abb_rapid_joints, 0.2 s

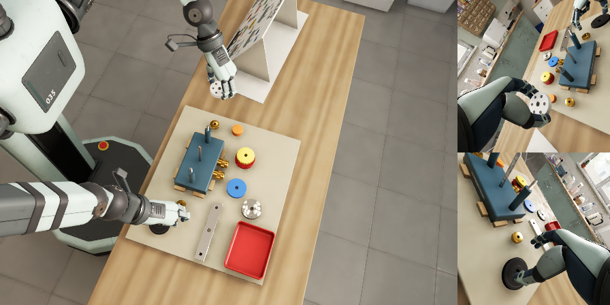R joints 137 29 17 130 11 23 -36, 449 -169 48, -1 2 -100, 93 36 0, 64, tips 12 1 105, 20 77 106, 6 77 105, -9 34 56. L joints 152 37 26 125 23 -2 -44, 467 166 157, 0 0 -100, -85 52 0, 42, tips 13 -12 105, 20 -67 105, 5 -67 106, -9 -36 47. Torso joints 699. Base. Camera 624 -368 936, -9 42 -90, 95 31 5
T_ROB_R: MoveAbsJ [136.6,29.2,17.1,129.9,11.3,22.9,-36.1], vmax, fine, tool0;
T_ROB_R: g_MoveTo 63.7;
T_ROB_R: Set_thumb [12.4,0.9,104.7];
T_ROB_R: Set_index [19.8,77.4,105.6];
T_ROB_R: Set_middle [5.7,77.2,105.1];
T_ROB_R: Set_ring [-8.6,33.7,55.6];
T_ROB_L: MoveAbsJ [152.0,37.4,25.6,125.4,22.5,-1.9,-43.5], vmax, fine, tool0;
T_ROB_L: g_MoveTo 42.5;
T_ROB_L: Set_thumb [12.5,-11.9,104.6];
T_ROB_L: Set_index [20.0,-66.9,105.3];
T_ROB_L: Set_middle [5.1,-67.2,105.7];
T_ROB_L: Set_ring [-8.8,-36.0,47.3];
Set_torso [698.8];
Set_base [0.0,0.0,0.0];

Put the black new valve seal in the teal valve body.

T_ROB_R: MoveAbsJ [137.9,31.2,15.0,133.5,11.1,25.4,-36.9], vmax, fine, tool0;
T_ROB_R: g_MoveTo 64.5;
T_ROB_R: Set_index [19.7,77.6,105.5];
T_ROB_R: Set_ring [-8.8,33.6,55.1];
T_ROB_L: MoveAbsJ [152.0,37.3,25.6,125.3,22.5,-1.9,-43.5], vmax, fine, tool0;
T_ROB_L: g_MoveTo 27.6;
T_ROB_L: Set_thumb [13.9,-30.0,101.5];
T_ROB_L: Set_index [19.0,-57.5,104.2];
T_ROB_L: Set_middle [5.1,-58.2,104.0];
T_ROB_L: Set_ring [-8.8,-35.6,48.1];
